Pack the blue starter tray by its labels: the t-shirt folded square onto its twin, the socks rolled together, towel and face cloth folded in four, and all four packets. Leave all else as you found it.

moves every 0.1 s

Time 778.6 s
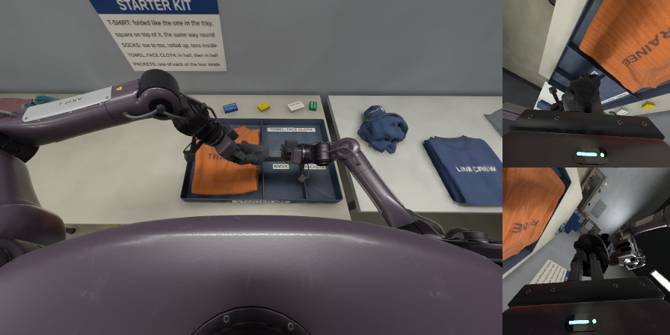C563 R503623329400497502501428430013e595609256 L489621324550586505452522585010e386557291 E500563

R508500499512501500500
R508499498512501500500
R509499498511500500500
R507500499509500500500
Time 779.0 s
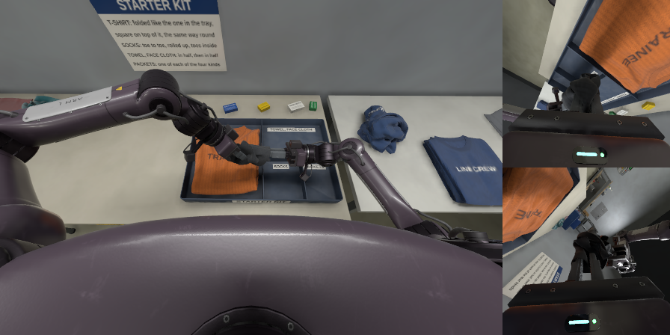C563 R506623328400497502500440420013e597607255 L489621324550586505452522585010e386557291 E500563

R505500499507500500500
hold
hold
hold
hold
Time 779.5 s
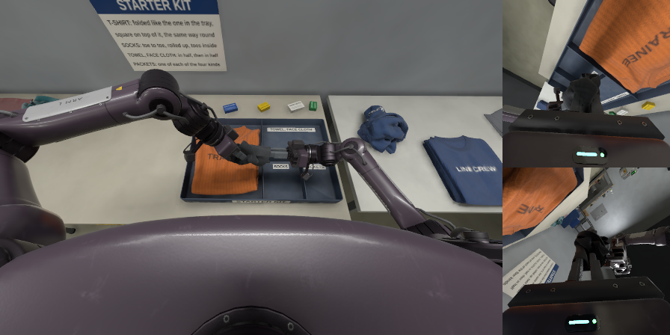C563 R508623329400497502500447415013e598606256 L489621324550586505452522585010e386557291 E500563

R500499499
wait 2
R500499499500500499495
hold
R500499499500500500495
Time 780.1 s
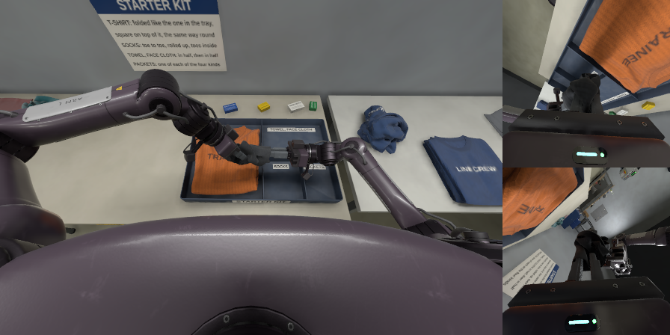C563 R508623329400497502500447415013e599606256 L489621324550586505452522585010e386557291 E500563

hold
R500500499500500500497
R500500498500500500497
hold
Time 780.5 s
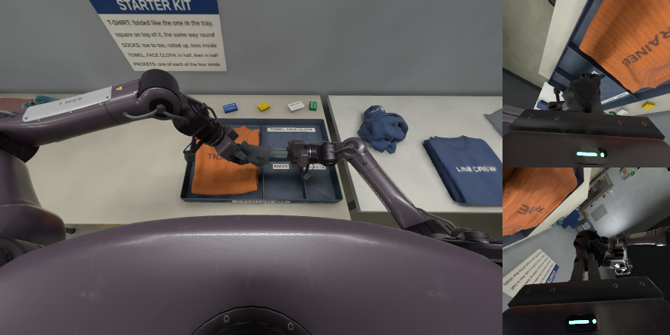C563 R508623328400497502500447415006e598606256 L489621324550586505452522585010e386557291 E500563

R500499499
hold
hold
hold
R499499498500500500497
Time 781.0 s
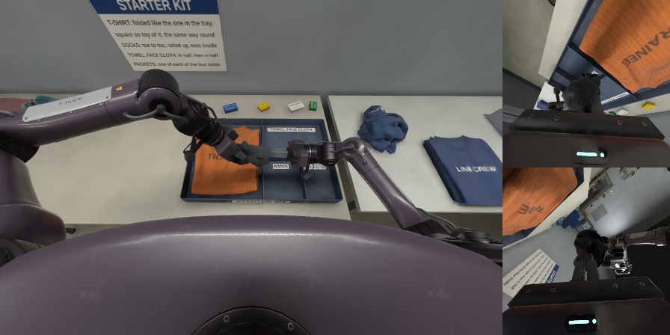C563 R508623329400497502500447415002e598606256 L489621324550586505452522585010e386557291 E500563

hold
R500499499
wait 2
R498499498497500500500 L500499499501501501500
R497499498494500500500 L500499499501503501500
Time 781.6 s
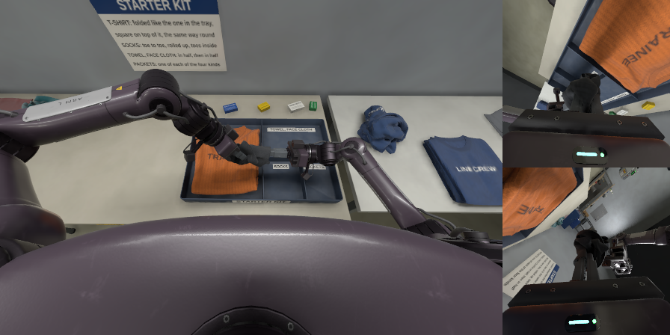C563 R508623328400497502500445416002e598606256 L489621324549587506452522585010e386557291 E500563

R495498497490500500500 L500499499502506501500
R493497497487499500500 L499499499503507502500
R493497497485499500500 L499499499503508503500
R493497497485499500500 L500500499503508503500
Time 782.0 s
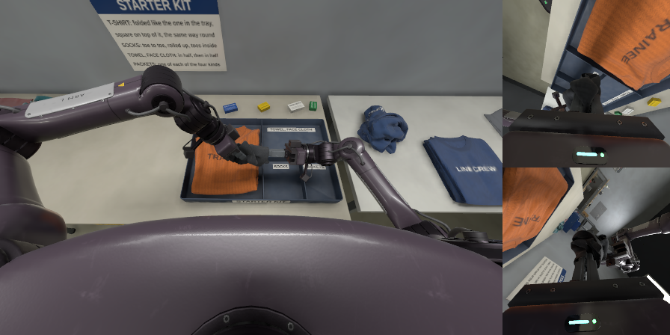C563 R505622328400497501501431428002e596608255 L489621324547588504461517590010e388556293 E500563

R493497496485499500500 L500500499504508502500
R493497496485499500500 L500499498504508502500
R492497496485499500500 L500499498503508503500
R492497497485499500500 L500499499503507503500
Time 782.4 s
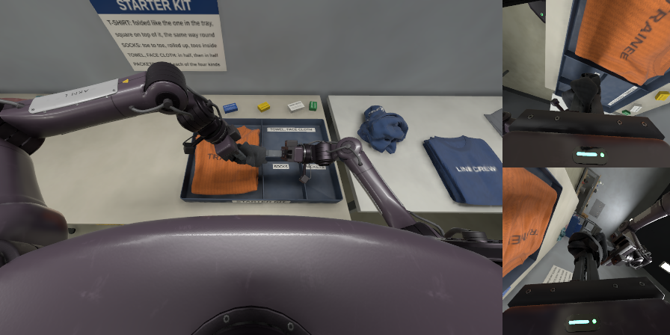C563 R502621327400498500502416446002e594609255 L489621324544590502472511595010e390554295 E500563

R493497497485499501500 L500500499503507502500
R493497497485499501500 L500500499503508502500
R492497497485499500500 L500499499503508503500
R492497497486499500500 L501499499503508503500
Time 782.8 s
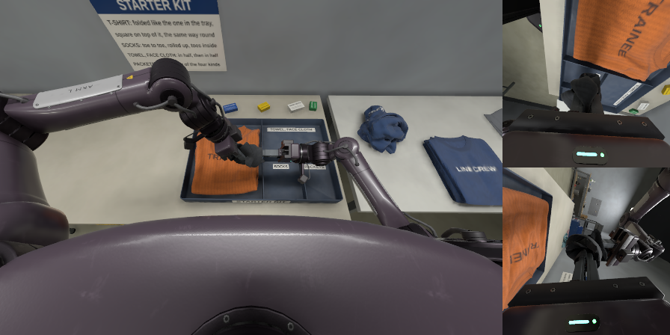C563 R499620326400497499503406466002e591611255 L489621324541591502482506598010e392553297 E500563

R493497497489499500500 L501500499503506502500
R495497498492499500500 L501500498502505501500
R496498498496500501500
R497498498499500501500
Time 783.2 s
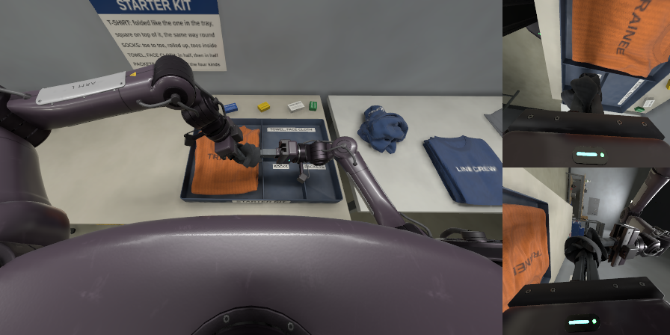C563 R498620326400497499503402479002e589612255 L489621324539592501489503599010e393552298 E500563

R498498498
hold
hold
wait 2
R499498499503500500500 L501500499500500500505
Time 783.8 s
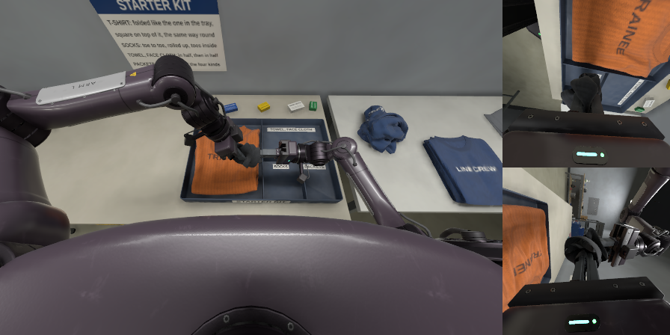C563 R498620325400497499503402479002e589612255 L489621324539592501489503599010e393552298 E500563

R500498499505500500500 L501500499500500500512
R501498499508500501500
R500498498511500501500 L501500498500500499528
R497498498511499500500
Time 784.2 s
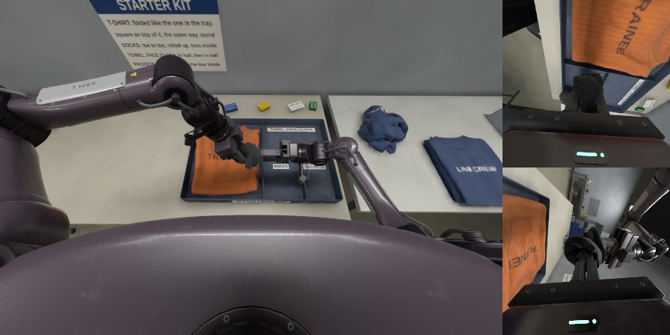C563 R498620325400497499503405468002e590612255 L489621324539592501490503599023e393552298 E500563

R495498497509499500500 L501500499501500500517
R493497497506499500500 L500500499
R492497496 L500499499500500500500
R492497496 L500499499
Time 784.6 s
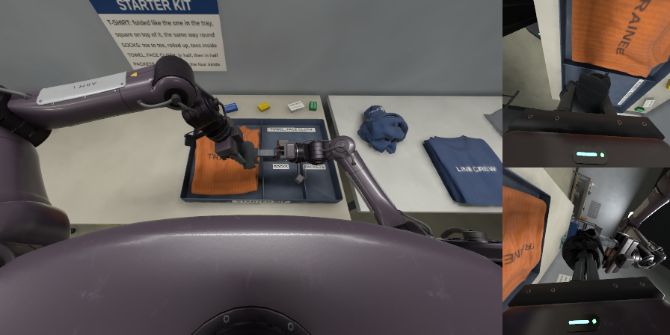C563 R495619325400497497503408460002e590612256 L489621324538592501489503599040e393552298 E500563

R492498497
R492498497
R493498498
R495498498
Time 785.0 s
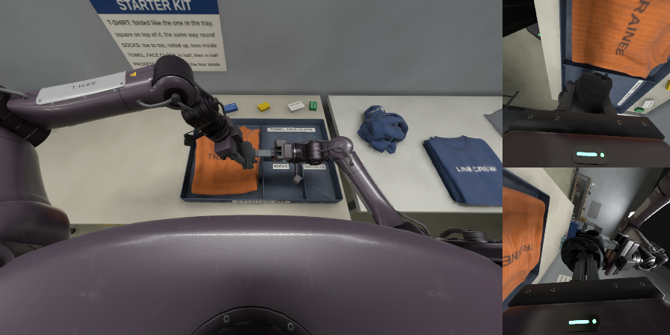C563 R494619324400498497503408460002e589612255 L488621324538593501489503599040e393552298 E500563

hold
hold
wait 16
R499499498
R502499499 L503500498500500499504
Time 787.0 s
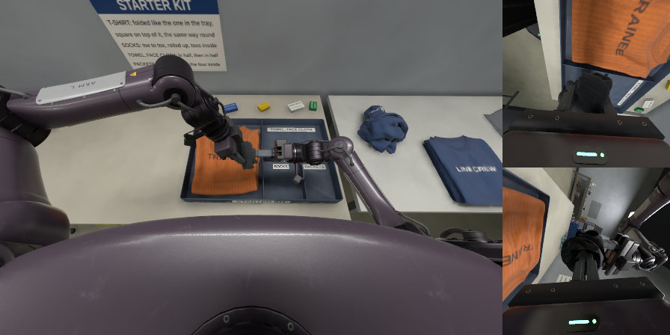C563 R494619324400498497503408460002e589612255 L488621324538593501489503599040e393552298 E500563

R504498499
R505498499 L502499499500501499516
R505499499
R504500499 L500500499500500499531
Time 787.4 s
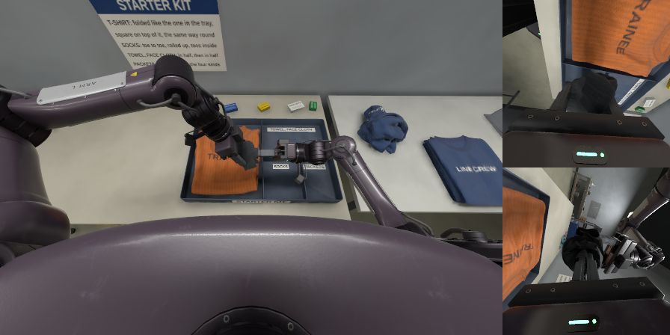C563 R496618324400497497504408460002e590612255 L489621324539592501490503599063e393552298 E500563

L500501498
R500499499 L501501498500500500520
R497499499 L501502499
R494499499 L501503499
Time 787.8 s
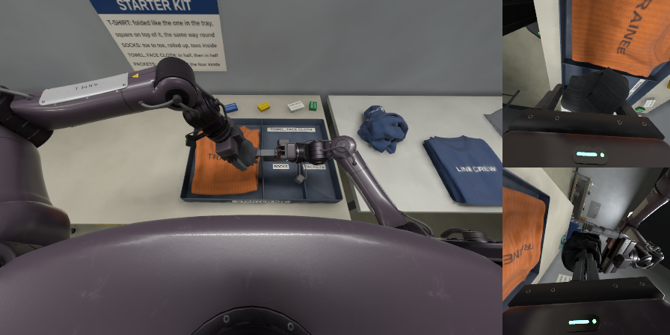C563 R496618324400497497504408460002e590612255 L489622324539592501490503599090e393553298 E500563

R493499499
R492498499 L500501499
R493498498
R494498498
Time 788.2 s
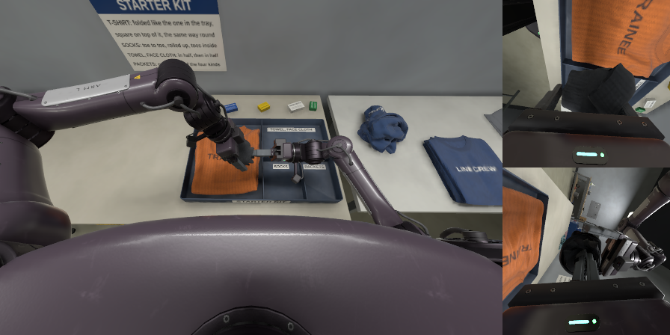C563 R493618324400497497504408460002e589612256 L489623324539592501490503599090e393553298 E500563

hold
hold
hold
hold
hold
L500500498
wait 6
R500499499501500500500
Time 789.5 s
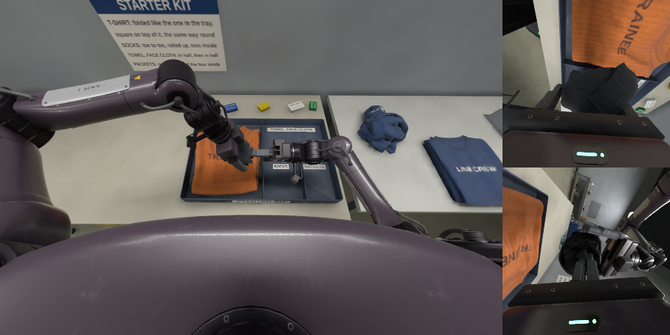C563 R492618324400497497504408460002e588613256 L490623324539592501490503599090e393554298 E500563

R500499499504500500500 L501499499
R499499499508500501500
R499500499512500501500 L500498498
R500500498515501500500
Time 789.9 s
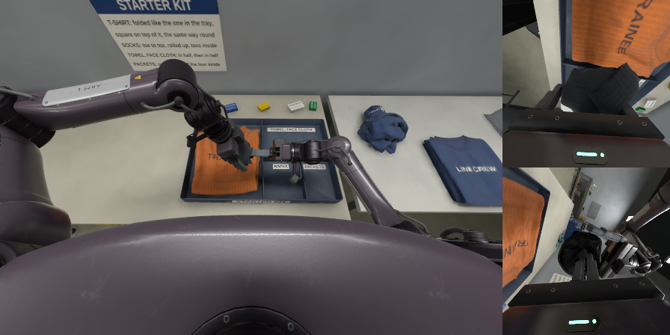C563 R492618324400497497504413450002e589612256 L490623323539592501490503599090e393553298 E500563

R500499498517501500500 L500498498
R500499498517500500500 L500498498
R500499499517500500500 L500498498
R500499499517501501500
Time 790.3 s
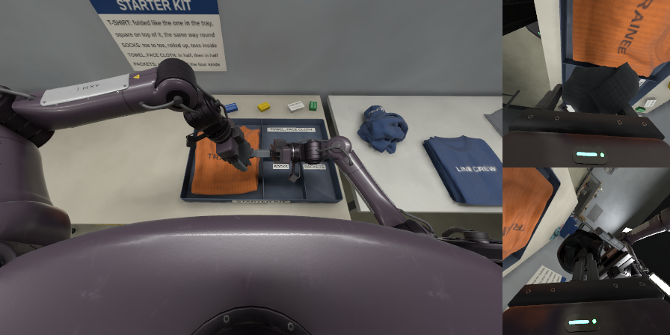C563 R492618324400498497504429430002e591611257 L490622323539592501490503599090e393553298 E500563

R500499499517501501500
R500500498517501500500 L500499498
R500499499517500500500
R500499499517500501500 L500499498500500500504
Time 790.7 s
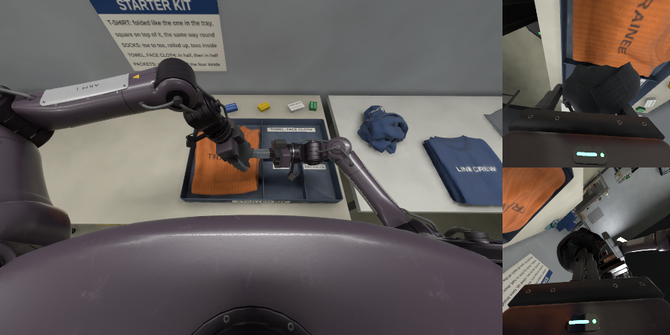C563 R492618324400497497504449414002e593610257 L490622323539592501490503599090e393553298 E500563

R499499499517501501500
R499499499517501500500
R500499498517501500500
R500499498517500501500 L500500498501500500506
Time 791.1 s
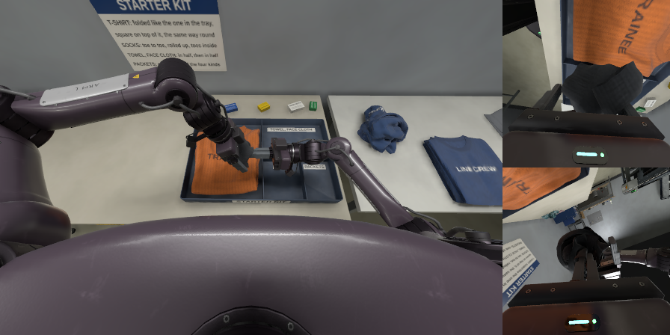C563 R492618324400497497503473404002e595608257 L490622323539592501490503599094e393553298 E500563

R500499498517500501500
R500499499517501500500 L499500498500500500500
R500498499517501500500
R500498499517501500500 L500500498500500500504
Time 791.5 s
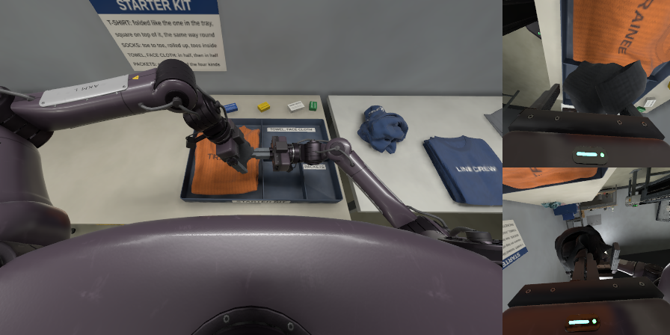C563 R492617324400497497503499400002e596607258 L490622323539592501490503599100e393553298 E500563

R499499499514500501500
R499499499509500501500 L500500499
R500499499505500500500
hold
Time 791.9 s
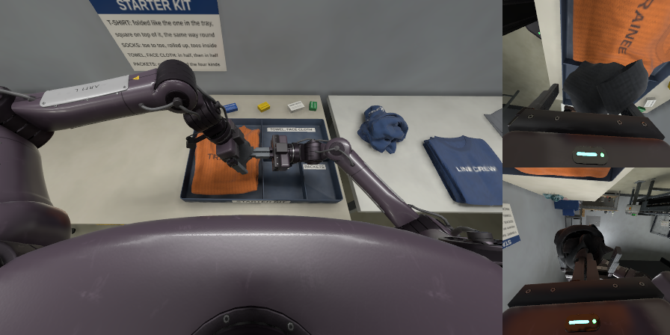C563 R492617324400497497503514401002e597606258 L490622323539592501489503599104e393553298 E500563

hold
hold
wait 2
R500500498496500500500
R500500498492500500500 L500500499501500500500
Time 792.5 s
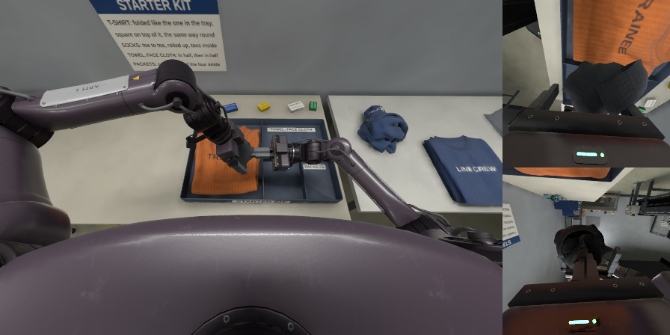C563 R492617324400497497503512401002e597606258 L490622323539592501490503599104e393553298 E500563

R500499499488500500500 L500500499502500500500
R500499499485500499500 L499500499502500500496
R500499499483499499500 L499499499502500500500
R500499499482499500500 L500499499502500500500
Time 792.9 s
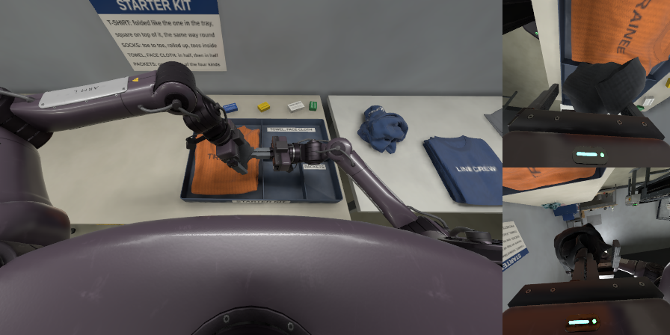C563 R492617324400497497503490401002e596607258 L490622323539592504489500599104e393554298 E500563

R500500499483500500500 L500499500502500500500
R500500499483500500500 L500500500503500500500
R500499499482499500500
R500499498482499499500 L500499500502500500496
